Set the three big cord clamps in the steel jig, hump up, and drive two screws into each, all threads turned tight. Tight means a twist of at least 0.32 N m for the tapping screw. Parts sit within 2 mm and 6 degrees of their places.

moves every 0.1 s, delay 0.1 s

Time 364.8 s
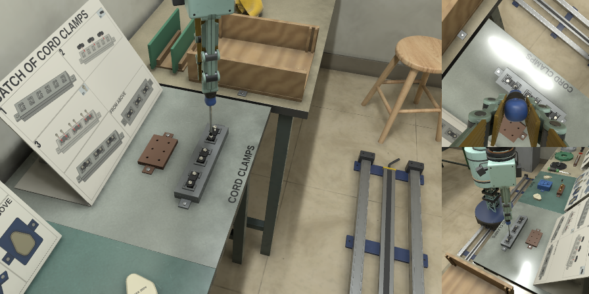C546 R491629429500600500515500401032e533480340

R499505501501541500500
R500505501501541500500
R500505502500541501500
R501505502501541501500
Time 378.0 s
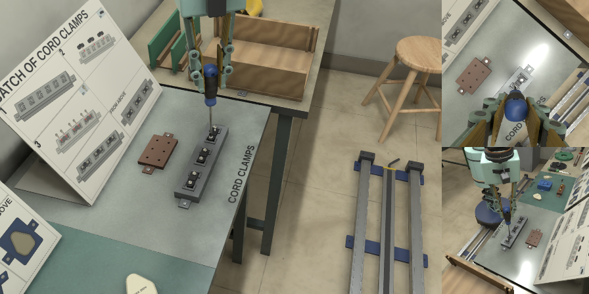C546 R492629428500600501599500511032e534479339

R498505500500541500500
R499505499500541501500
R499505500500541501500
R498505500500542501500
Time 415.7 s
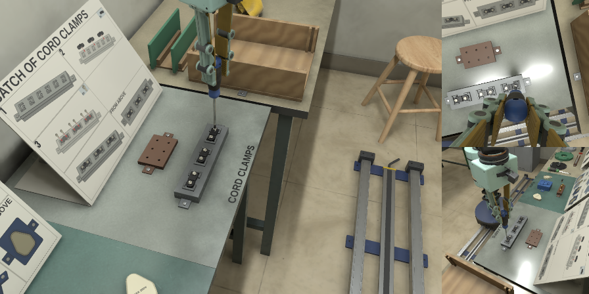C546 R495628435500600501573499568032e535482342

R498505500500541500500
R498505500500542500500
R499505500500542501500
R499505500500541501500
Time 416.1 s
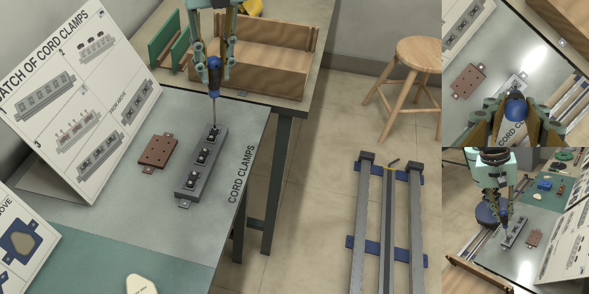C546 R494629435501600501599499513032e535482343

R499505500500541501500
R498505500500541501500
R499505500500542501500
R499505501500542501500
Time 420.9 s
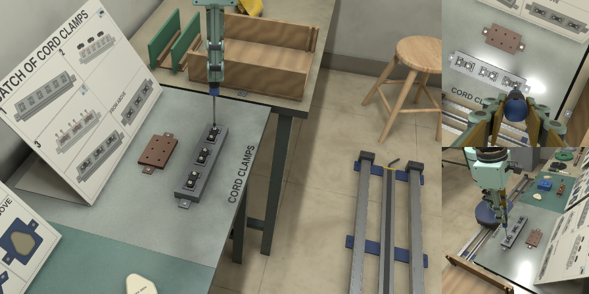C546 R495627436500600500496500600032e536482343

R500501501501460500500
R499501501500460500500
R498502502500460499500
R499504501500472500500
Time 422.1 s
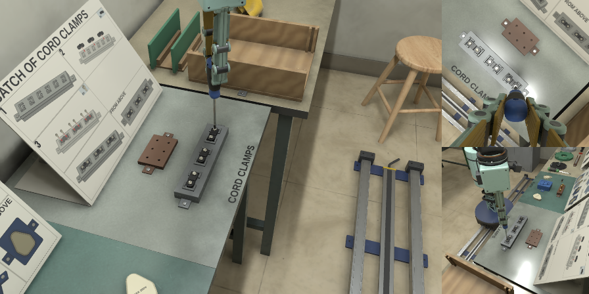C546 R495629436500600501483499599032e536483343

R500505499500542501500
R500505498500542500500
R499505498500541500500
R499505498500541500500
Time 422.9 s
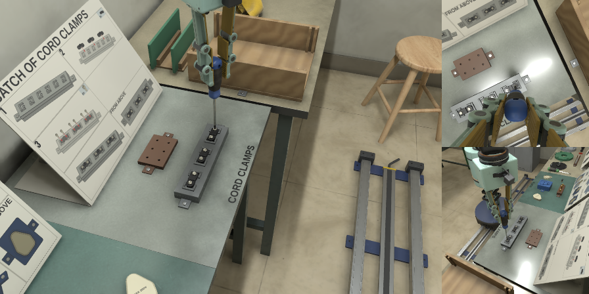C546 R495629435500600501587500550032e535482342

R498505500500541501500
R499505500500541501500
R499505501500541501500
R499505501500541501500
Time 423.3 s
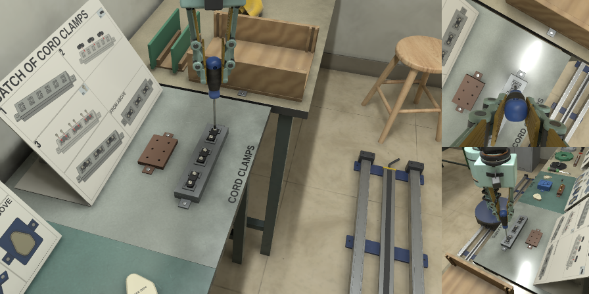C546 R494629435501600501600499491032e534483343

R499505501500542501500
R499505501500542501500
R499505501500542501500
R500505501501541501500
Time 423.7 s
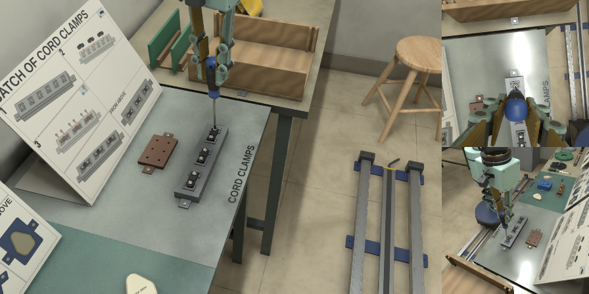C546 R493629435501600500576499435032e534483343

R499505501501541501500
R499505502500541501500
R500505502500541501500
R501505502501542501500
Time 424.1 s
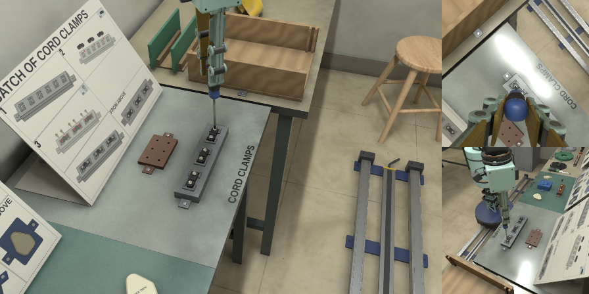C546 R493629435501600500526499403032e534484344

R501505501501542501500
R500505502500541501500
R501505502500541501500
R501505501501542501500
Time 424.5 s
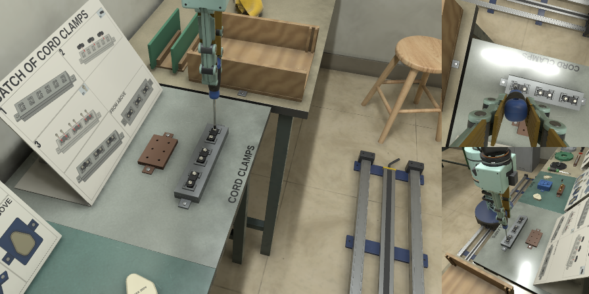C546 R493629436500600500473500404032e534484344

R501505501501541501500
R500505501500529500500
R500505501500513500500
hold
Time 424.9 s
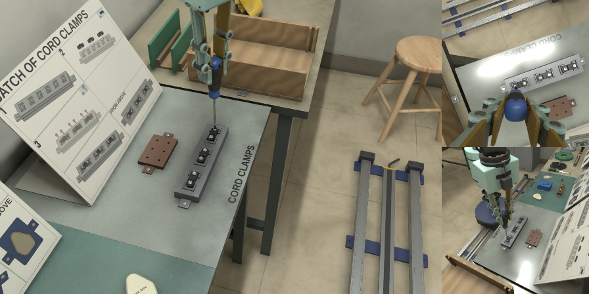C546 R493629437500600500426500432032e534484344

hold
R500499500500496501500
R500494500500488500500
R500493499500476500500
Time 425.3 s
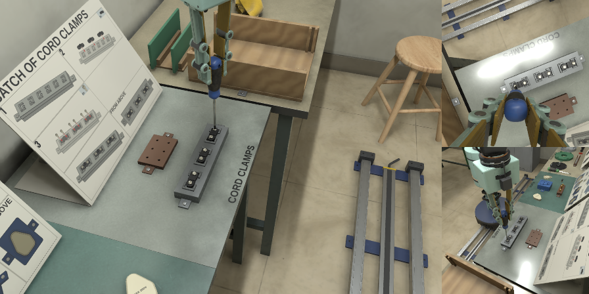C546 R493629437500600500428500431032e535484344

R499496498500465500500
R499500498500460500500
R499500498500460500500
R500499498500460500500
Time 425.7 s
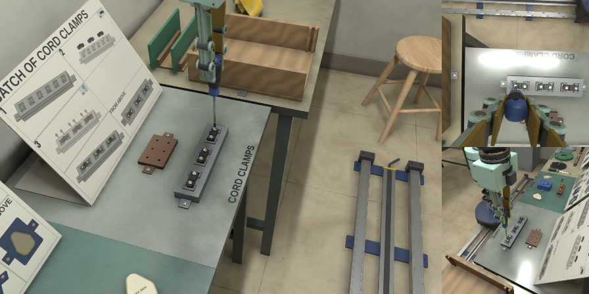C546 R493627436500600500476500403032e535483343

R500500499500460500500
R501500499500461500500
R501500498500461500500
R501499498500461500500
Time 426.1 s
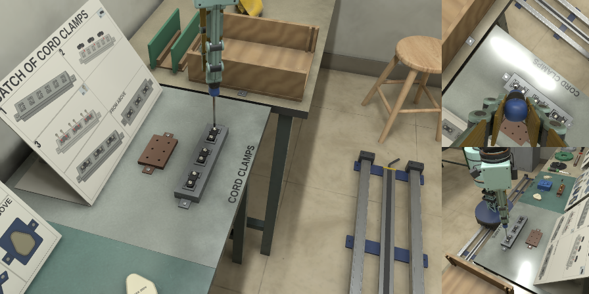C546 R493627435500600500529500404032e535482343

R501499499500461499500
R501500499500461499500
R501500499500461500500
R502500499500461500500
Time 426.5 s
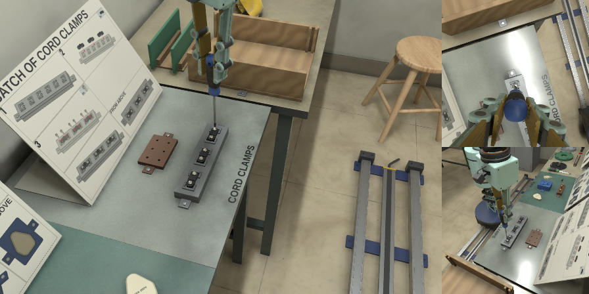C546 R493627435500600500583500444032e535482342

R502500499500461500500
R501500500500461500500
R501499500500461500500
R502499500500461499500
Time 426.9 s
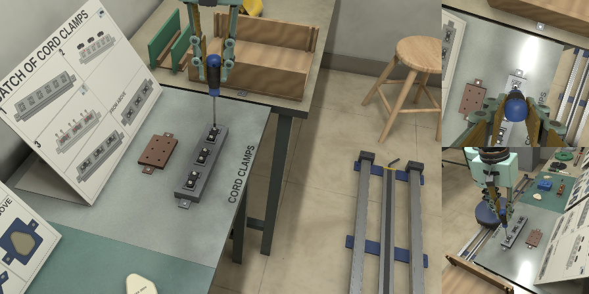C546 R494627434500600500600500501032e536481342

R502500501500461499500
R501500501500461500500
R501500501500461500500
R501499501500461500500
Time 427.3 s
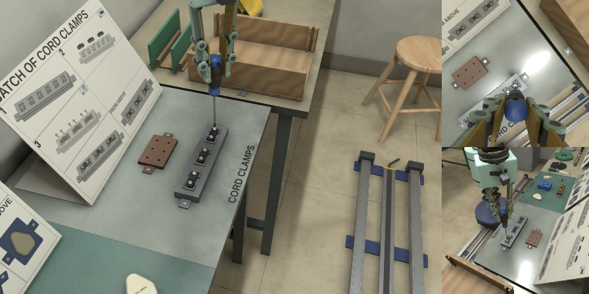C546 R495627435500600500586500551032e536481342

R501500501500461500500
R501500501500461500500
R501500501500461500500
R500500502500461500500
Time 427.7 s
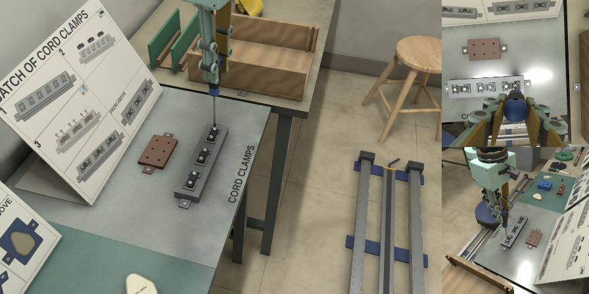C546 R495627435500600500534500594032e536482343

R500500502500461500500
R500501501500461500500
R500501501501461500500
R499501502501462500500
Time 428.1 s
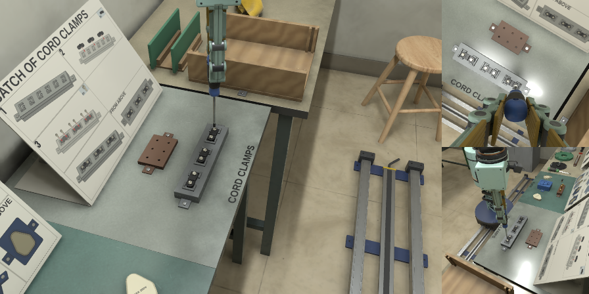C546 R495627436500600500475500597032e536482343

R499501502500462500500
R499502501500461500500
R499503501500468500500
R500505500500486500500
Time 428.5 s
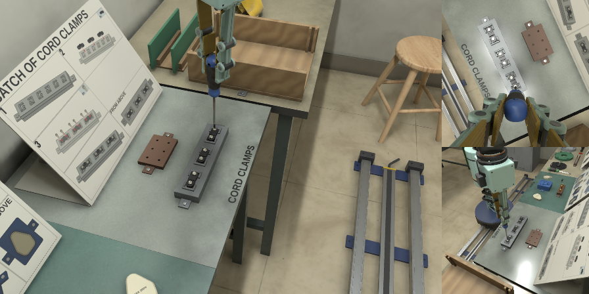C546 R495628437500600500426500567032e536483344

R500507500500507500500
R501504499500525500500
R501504499500536500500
R500505499500541500500
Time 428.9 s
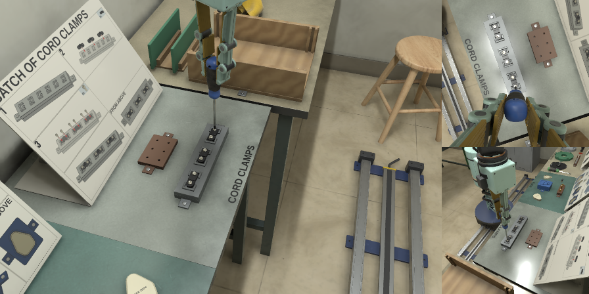C546 R495629436500600500438500579032e536483344

R500505499500542500500
R500505498500542500500
R500505498501542501500
R500505498501541501500
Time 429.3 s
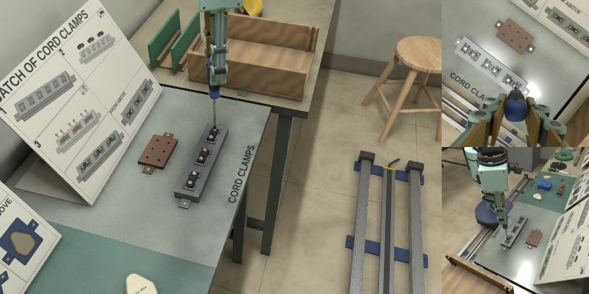C546 R495629436500600500495500600032e536483343

R500505499500541500500
R500505499500541500500
R499505499500541500500
R499505498500541500500
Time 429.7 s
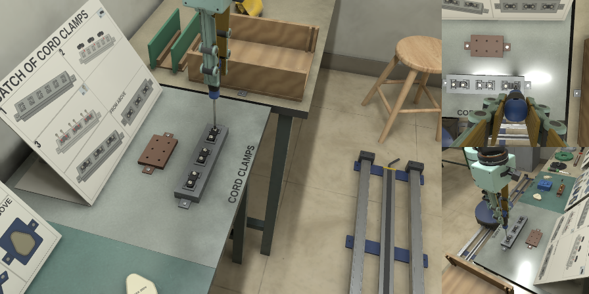C546 R495629435500600501553500585032e536482343

R499505499500542500500
R499505499500542500500
R499505499500541501500
R499505500500541501500
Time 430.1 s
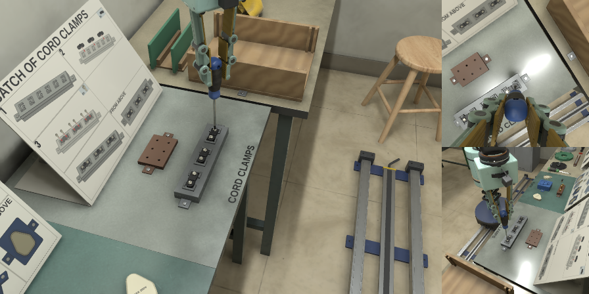C546 R494629435500600501592499539032e535482343

R499504500500541501500
R498504500500541500500
R498505500500541500500
R498505500500541501500
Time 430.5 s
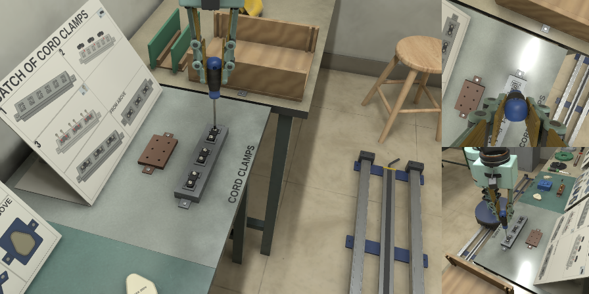C546 R494629435501600501598499480032e534483343

R499504501500540501500
R500504501500527501500
hold
R501504500500503501500
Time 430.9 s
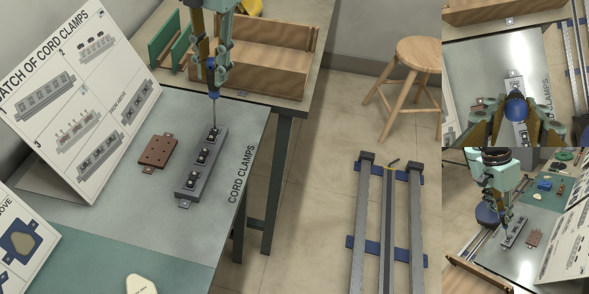C546 R493629435501600500579499439032e534483343

hold
R500504500500502501500
R500505500500505501500
R500505500500508501500
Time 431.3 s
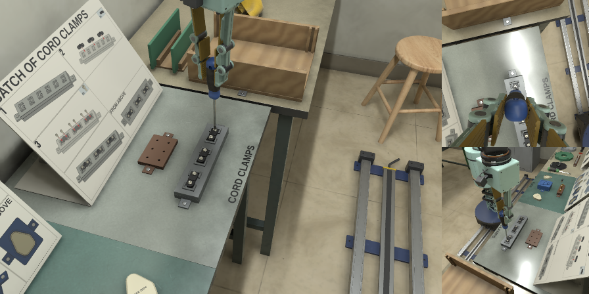C546 R493629435501600500578500438032e534483343

R500505500500506501500
hold
hold
R500505500500506501500
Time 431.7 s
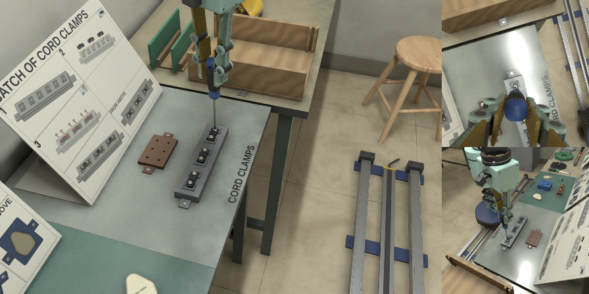C546 R493629435501600500575500434032e534483343

R499505500500509501500
hold
R500505500500503501500
hold
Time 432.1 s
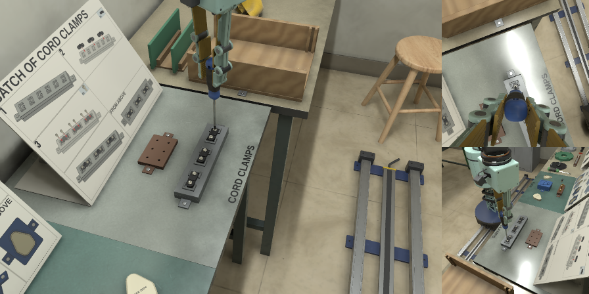C546 R493629435501600500570500429032e534483343

hold
R500505501500505501500
R500505501500508501500
R500505501500507501500
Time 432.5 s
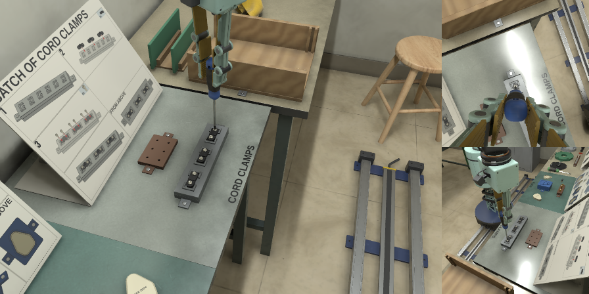C546 R493629435501600500567500426032e534483343

R500505500
hold
hold
R500505500500504500500
